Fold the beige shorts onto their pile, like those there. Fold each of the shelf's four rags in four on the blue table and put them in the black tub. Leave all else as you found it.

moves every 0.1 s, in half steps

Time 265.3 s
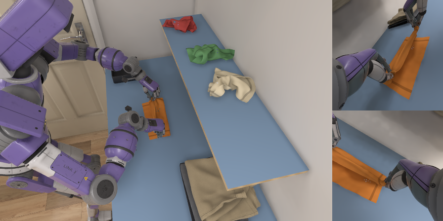C550 R484719402501599515597495524000t512547623i521547625m503548626r487547622e442677314 L476719458505600498409505542000t520460624i522447622m505457614r489458611e382661493

R480522498496502501500 L482522499500506502500
R482524499496502501500 L486526499502506502500
R486524499496502501500 L490526500502506502500
R490524498496502501500 L492526500
R492524499496500501500 L494524499502500502500
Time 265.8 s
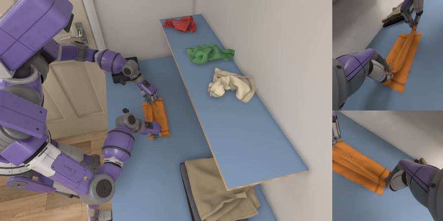C550 R480726401500599511597497523000t512547623i521547625m503548626r487547622e439679316 L472726458503600498412503547000t520460624i522447622m505457614r489458611e381663492

R496520499496500501500 L498520500502500502500
R500514500 L500516500
hold
R500502498
hold
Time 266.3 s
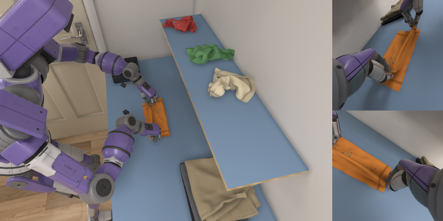C550 R479729401500600509597498523000t512547623i521547625m503548626r487547622e438680317 L472729458502600499412502547000t520460624i522447622m505457614r489458611e381664491

hold
R504492501 L502494502
R506484501502500500500 L506486503500498500500
R512476502502498498500e513486494 L509476504
R518470501502498498500 L512470502500496498500
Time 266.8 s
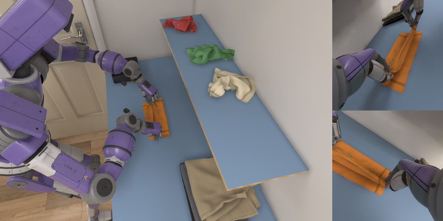C550 R481725402501599511597497524000t512547623i521547625m503548626r487547622e440679316 L473725458502600499411503546000t520460624i522447622m505457614r489458611e382663492

R522468502504498499500 L516468503498496498500
R524466502506498499500 L517468505498496498500
R528466505506498499500 L521468506498494498500
R529472506504498499500 L521474506498494498500
R533472508 L525476507500496498500
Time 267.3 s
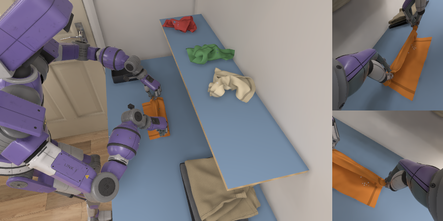C550 R488716403501599515597495525000t512547623i521547624m503548626r487547622e444675316 L479717460505600498409505541000t520460624i522447622m505457614r489458611e384661492

R533476508502500498500 L527478507500496498500
R537476507504498499500 L527478507500494498500
R537480507 L529480507
R539482509502498498500e521482510 L529484509500496500500
R539484511 L531486510498494498500
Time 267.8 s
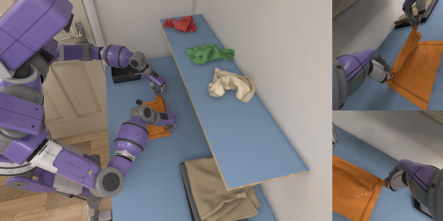C550 R499711406502598517596493526000t512547623i521547624m503548626r487547622e448672319 L486712462506600498407506537000t520460624i522447622m505457614r489458611e390661491

R537488511502500500500 L529488507
R535492511 L527488509
R527496507 L519492508
R522498504 L515496505
R512498502
